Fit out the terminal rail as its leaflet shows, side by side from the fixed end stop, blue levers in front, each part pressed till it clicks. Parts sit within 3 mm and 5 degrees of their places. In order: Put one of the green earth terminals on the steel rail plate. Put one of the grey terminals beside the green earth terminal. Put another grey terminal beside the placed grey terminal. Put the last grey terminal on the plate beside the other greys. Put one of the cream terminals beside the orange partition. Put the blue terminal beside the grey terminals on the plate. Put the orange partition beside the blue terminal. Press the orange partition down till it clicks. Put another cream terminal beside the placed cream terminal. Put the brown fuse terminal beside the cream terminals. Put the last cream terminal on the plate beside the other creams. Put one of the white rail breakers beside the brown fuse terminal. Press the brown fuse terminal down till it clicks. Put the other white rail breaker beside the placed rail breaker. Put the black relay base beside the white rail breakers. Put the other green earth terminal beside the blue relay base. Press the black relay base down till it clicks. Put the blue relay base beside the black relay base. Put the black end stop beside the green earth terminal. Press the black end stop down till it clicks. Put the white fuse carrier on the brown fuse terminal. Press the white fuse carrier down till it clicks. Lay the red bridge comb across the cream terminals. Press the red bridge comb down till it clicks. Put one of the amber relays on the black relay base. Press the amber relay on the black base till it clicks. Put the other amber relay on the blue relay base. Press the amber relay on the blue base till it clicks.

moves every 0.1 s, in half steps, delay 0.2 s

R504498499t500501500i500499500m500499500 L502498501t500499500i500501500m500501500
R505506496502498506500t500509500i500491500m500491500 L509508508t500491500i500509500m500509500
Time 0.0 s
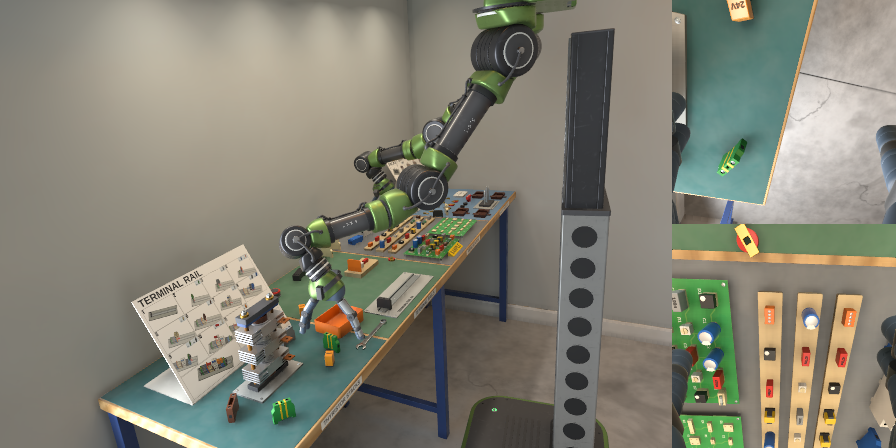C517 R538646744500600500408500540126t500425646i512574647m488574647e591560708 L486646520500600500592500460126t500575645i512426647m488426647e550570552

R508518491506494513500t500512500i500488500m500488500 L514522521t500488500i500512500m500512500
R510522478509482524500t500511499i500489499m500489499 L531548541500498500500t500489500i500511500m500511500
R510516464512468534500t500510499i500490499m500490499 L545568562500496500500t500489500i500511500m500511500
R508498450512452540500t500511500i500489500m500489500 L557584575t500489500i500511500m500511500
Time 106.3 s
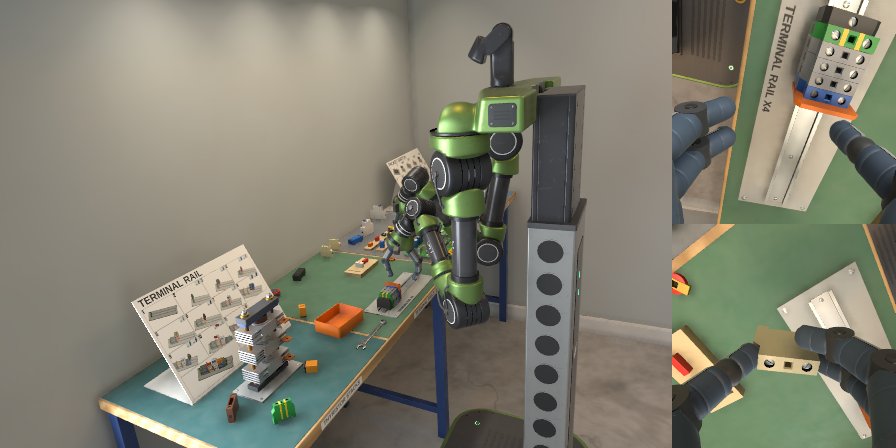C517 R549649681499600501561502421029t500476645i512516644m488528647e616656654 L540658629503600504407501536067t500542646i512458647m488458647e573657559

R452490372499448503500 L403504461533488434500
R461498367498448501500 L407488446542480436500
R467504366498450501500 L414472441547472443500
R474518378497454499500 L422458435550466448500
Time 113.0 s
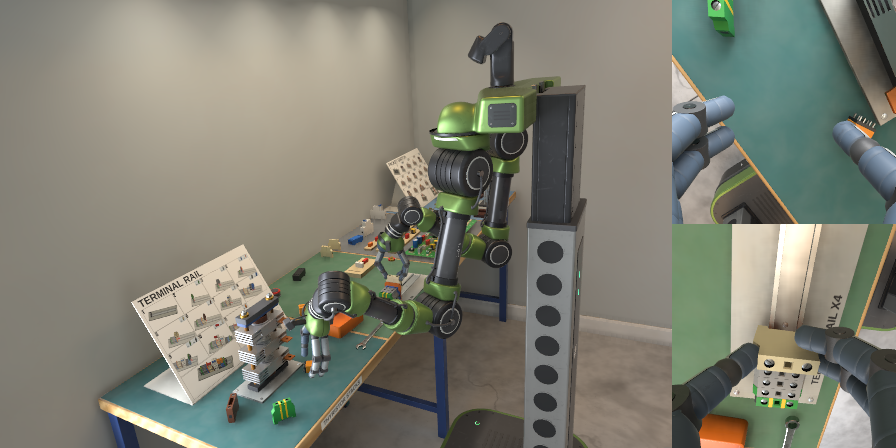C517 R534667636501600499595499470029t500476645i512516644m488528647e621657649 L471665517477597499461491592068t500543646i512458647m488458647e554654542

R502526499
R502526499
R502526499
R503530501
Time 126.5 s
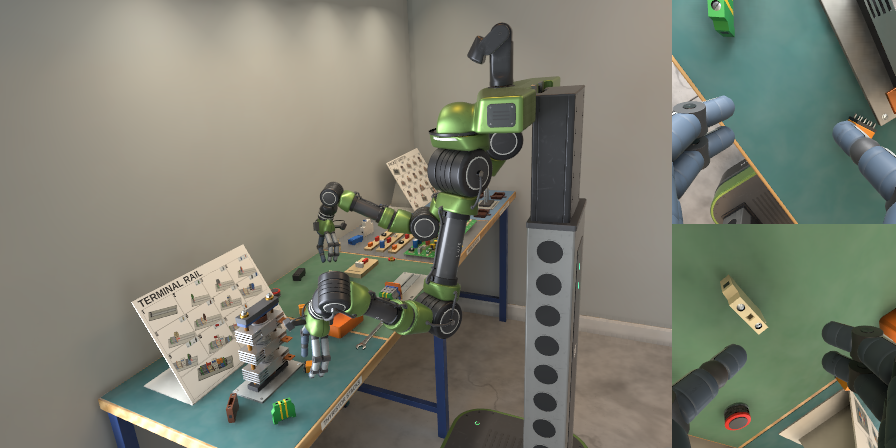C517 R478660673499594466540469414052t500465645i512534646m488534647e566631663 L471665516477597499461491592068t500543646i512458647m488458647e554654542

R499508503539584485500
R501518506541576489500
R503526507535564490500
R505534507525546492500
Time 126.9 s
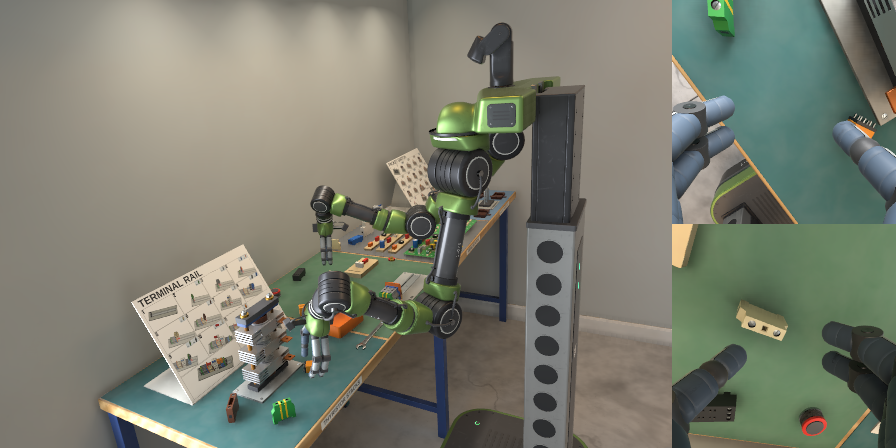C517 R478661673497599485496485401052t500465645i512534646m488534647e562628658 L471665517477597499461491592068t500543646i512458647m488458647e554654542

R507534506514530492500
R506524504
hold
hold
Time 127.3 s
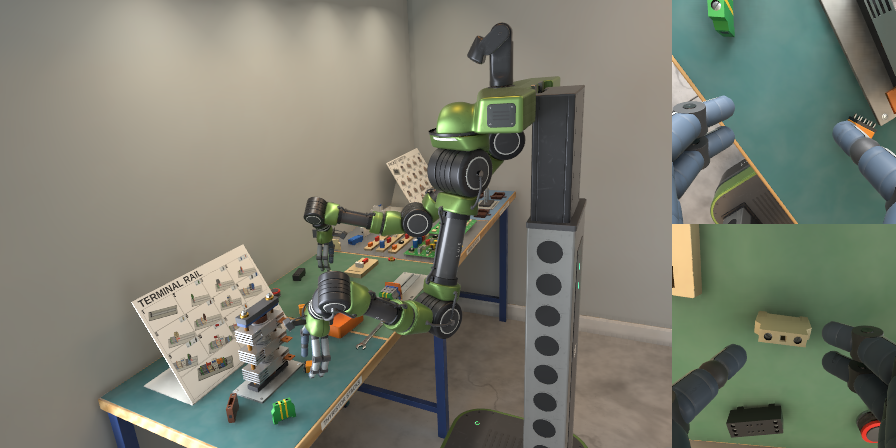C517 R478667675500600500470500405052t500465645i512534646m488534647e559625654 L471665517477597499461491592068t500543646i512458647m488458647e554654542

hold
R502514499
R502530499t500503500i500497500m500497500
R502542499500498500500t500506499i500495500m500495499
R503540501t500503500i500497500m500497500
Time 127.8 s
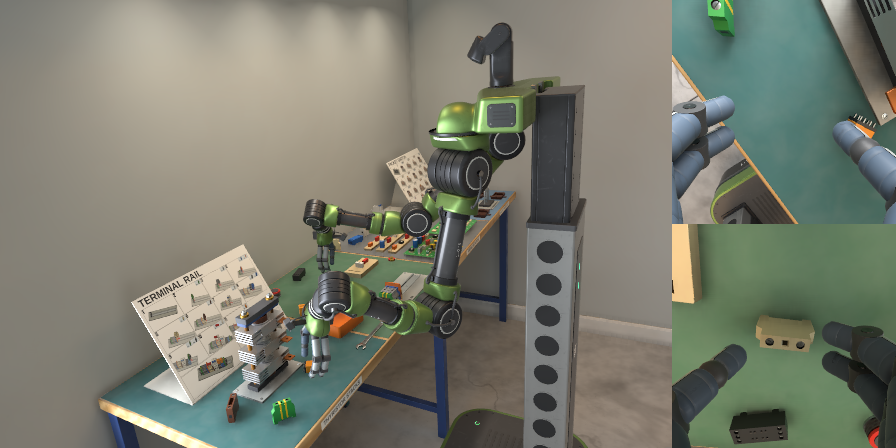C517 R478669675500600500469500405052t500465645i512534646m488534647e558624654 L471665517477597499461491592068t500543646i512458647m488458647e554654542

R503528501t500505500i500495500m500495500
Rt500504500i500495500m500495500
R503506503t500504500i500495500m500495500
Ri500498500m500498500
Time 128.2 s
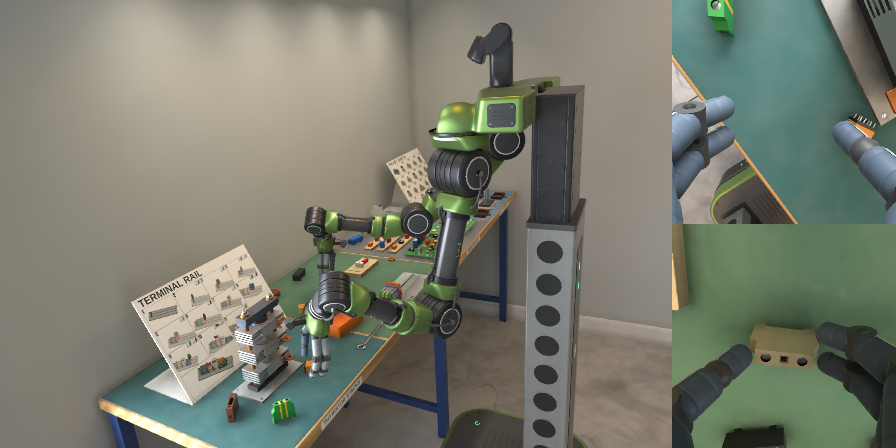C517 R478675675501600500470500405042t500470645i512529647m488529647e559625654 L471665517477597499461491592068t500543646i512458647m488458647e554654542

R504500505t500514496i500491497m500489497
R505498507t500525490i500482494m500480493
R504492505t500526489i500481494m500477492
R503484503t500521492i500488496m500474492
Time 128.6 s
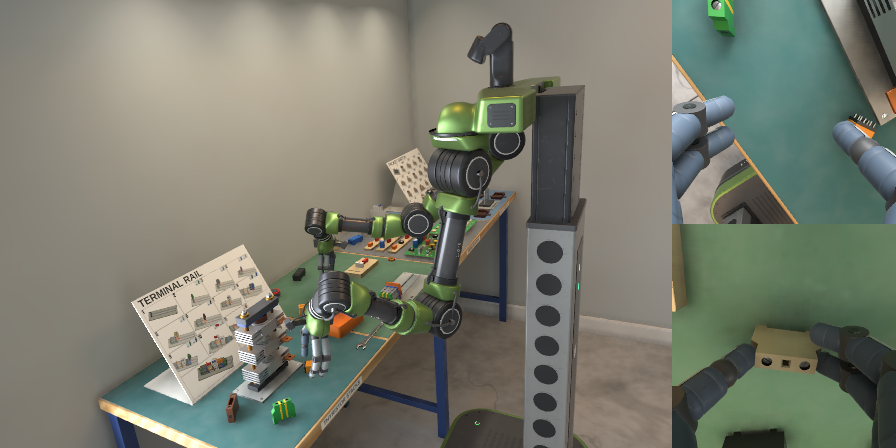C517 R478675675500600500470500405033t500475644i512522645m488528647e559625654 L471665516477597499461491592068t500543646i512458647m488458647e554654542

R503474501t500513496i500498500m500476494
R503468501t500508499i500504503m500478495
R503474501t500504500i500507504m500481496
R504484500t500503500i500508503m500484497
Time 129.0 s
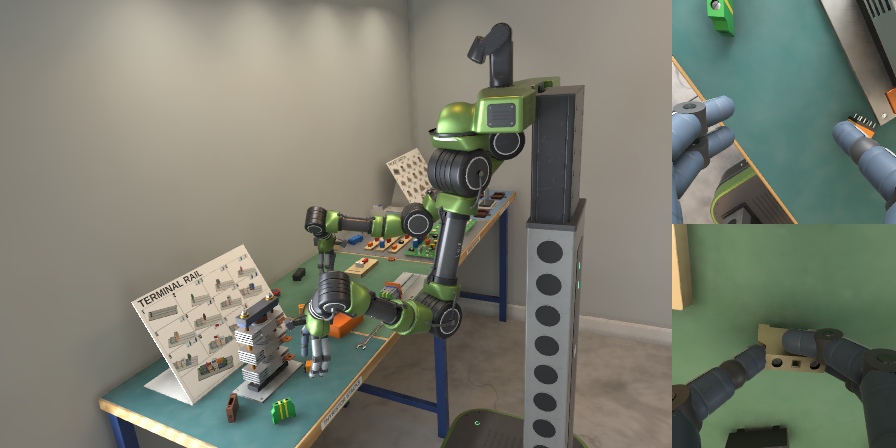C517 R478673676500600500470500405023t500480643i512508641m488532647e559625655 L471665517477597499461491592068t500543646i512458647m488458647e554654542

Rt500502500i500508502m500487497
Rt500501500i500507502m500490498
Rt500501500i500506501m500491498
Rt500501500i500505501m500493499
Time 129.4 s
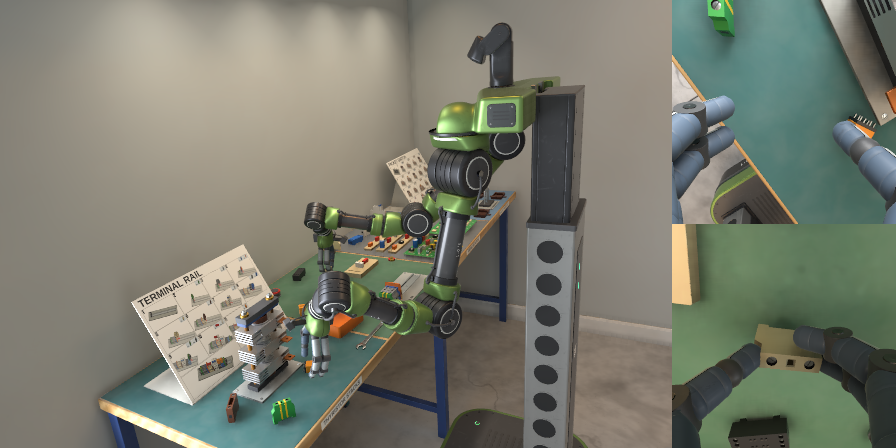C517 R478670676500600500470500405030t500476645i512517645m488529647e559625655 L471665517477597499461491592068t500543646i512458647m488458647e554654542

R505490496499496503500
R509474490501490506500t500504499i500500499m500491498
R523456473499476509500t500510497i500495499m500488497
R542442450496460510500t500517494i500490497m500483495
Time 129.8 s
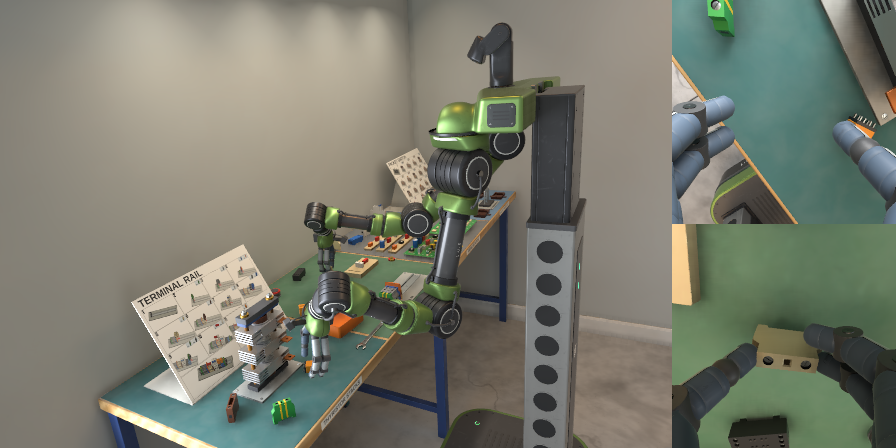C517 R478670675500600500471500404034t500474646i512522646m488528647e560626654 L471665517477597499461491592068t500543646i512458647m488458647e554654542

R561438429492444508500t500520493i500488497m500480494
R574442419489436505500m500478493
R584450416490430502500t500515495i500496499m500478494
R590458420492428501500t500512497i500501501m500480495
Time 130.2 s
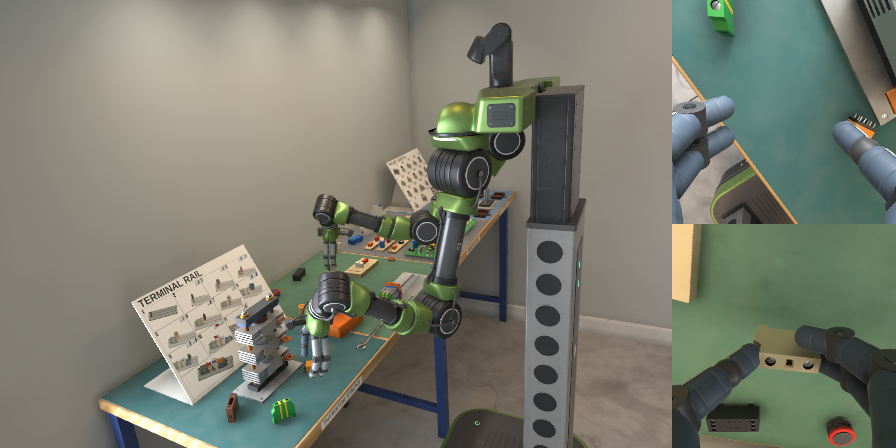C517 R483662668495600498489497401027t500477644i512514643m488529647e567633652 L471665517477597499461491592068t500543646i512458647m488458647e554654542

R597464426496426500500t500509497i500503501m500482495
R602468433498424501500t500507498i500505501m500483496
R605472440500424500500t500506498i500505501m500485496
R607476446503424501500t500506499
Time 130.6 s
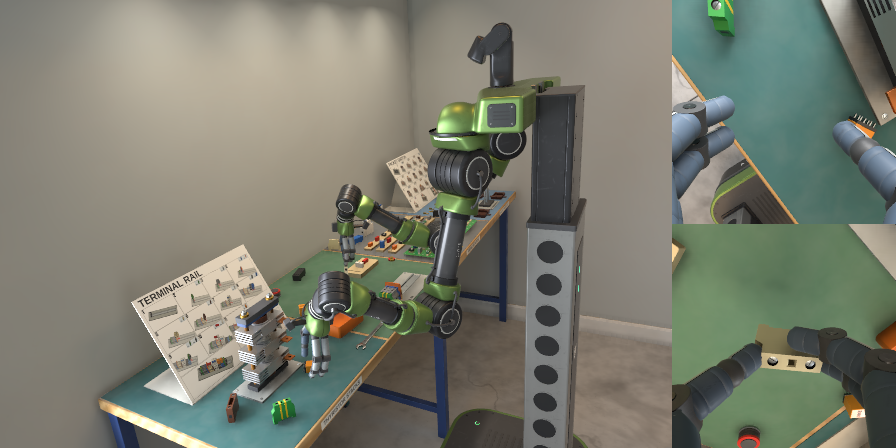C517 R500654653497600491535493407026t500478644i512512643m488530647e582644647 L471665517477597499461491592068t500543646i512458647m488458647e554654542

R609480454506422499500t500507498i500501500m500482495
R609486460509420501500t500510497i500499500m500481495
R605494466512424502500t500512497i500498500m500481495
R597506472510430502500
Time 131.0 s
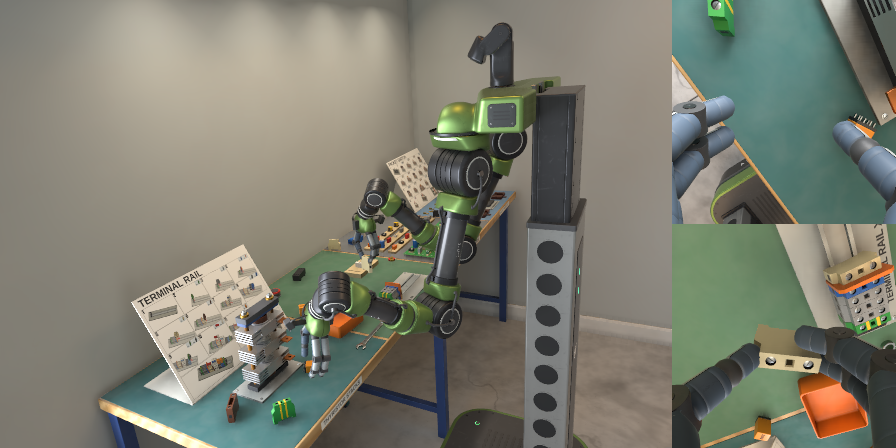C517 R518650644500600493572495431029t500476645i512516644m488529647e597651646 L471665517477597499461491592068t500543646i512458647m488458647e554654542

R580520479509444501500
R555534487506460498500t500510497m500484496
R532534493503478497500t500509497i500501500m500485496
R514522498t500508498i500502501
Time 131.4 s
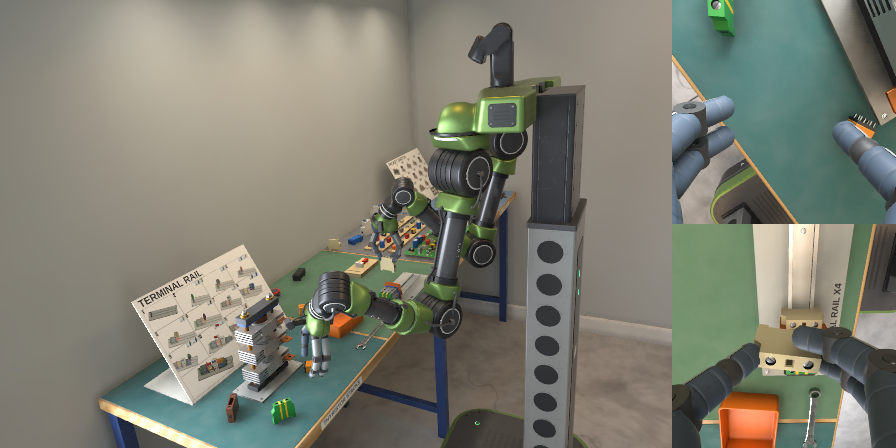C517 R533651640500600499593499464028t500477645i512514644m488529647e612655647 L471665517477597499461491592068t500543646i512458647m488458647e554654542

R506510499t500507498m500486497
Ri500502500
hold
Ri500501500m500484496
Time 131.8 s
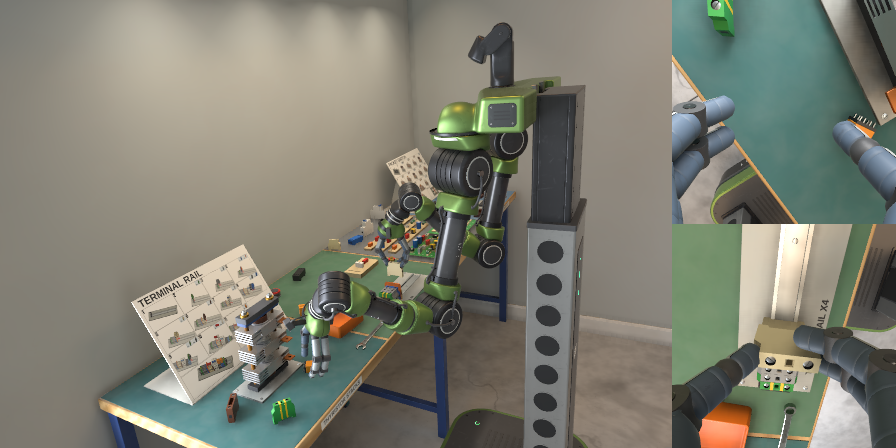C517 R535655639502600500595498470029t500476645i512515645m488529647e615656648 L471665517477597499461491592068t500543646i512458647m488458647e554654542

R503502501
R502518499t500510498i500499500m500483496
R501540497t500510497
R501560497i500498499m500483495
R501570497i500499500m500485496
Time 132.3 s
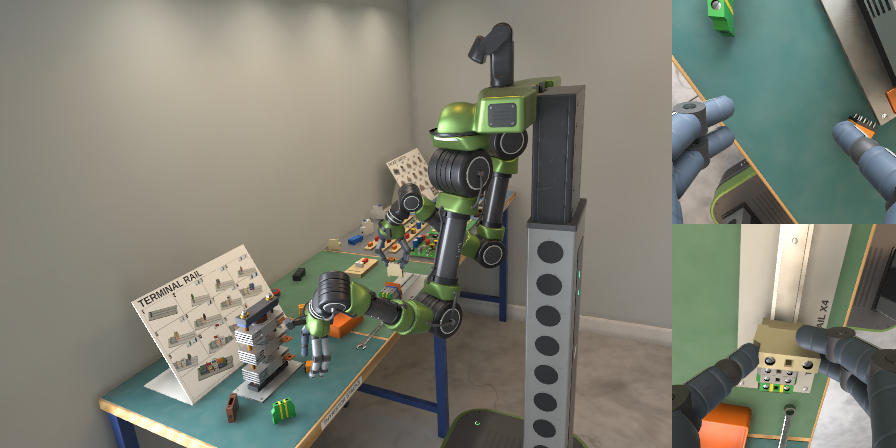C517 R535656639502600500595498470030t500476645i512516645m488529647e615656648 L471665517477597499461491592068t500543646i512458647m488458647e554654542

R500568496t500508498
R499558494
R498544496i500501500m500486496
R499532498m500486497
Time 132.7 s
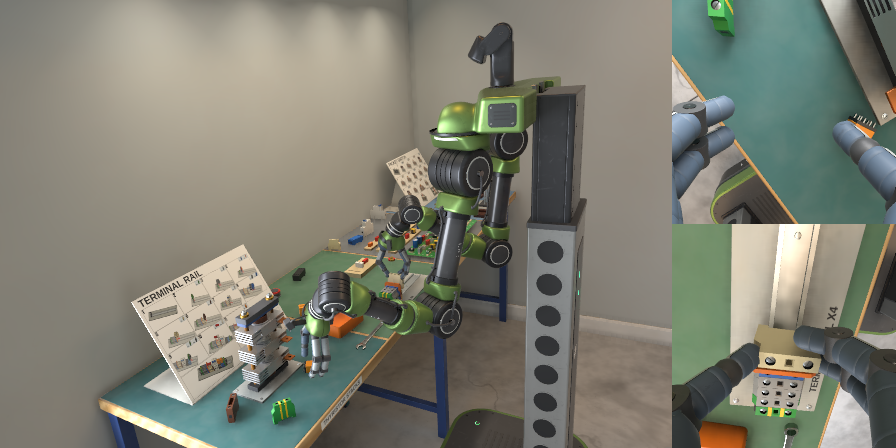C517 R535667639502600500595498470029t500476645i512515644m488529647e622657649 L471665517477597499461491592068t500543646i512458647m488458647e554654542

R503526501t500507498i500502500
R503524501
R505526502
R503530503t500508498i500499500m500484496
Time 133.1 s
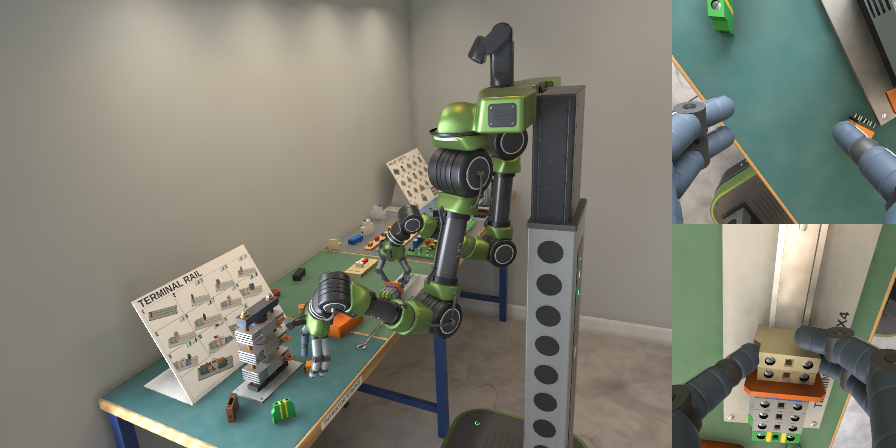C517 R535674638502600500595498470029t500476645i512516644m488529647e625657650 L471665517477597499461491592068t500543646i512458647m488458647e554654542

Rt500513496i500497499
R503526503i500496499m500482497
Rt500510497i500500501m500486499
Rt500505499i500505502m500489500
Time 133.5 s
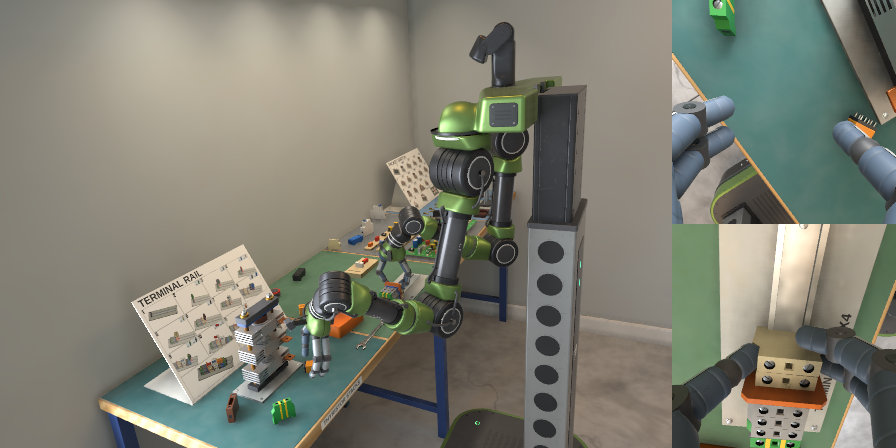C517 R535675638502600499595498470029t500477645i512515644m488530645e626657650 L471665516476597500461491592068t500543646i512458647m488458647e554654542

Rt500504499
Rt500504500
R503516503t500503500i500503500m500490500 L498486501501498502500
R503504501t500498501i500507501m500495501 L496468500504496505500
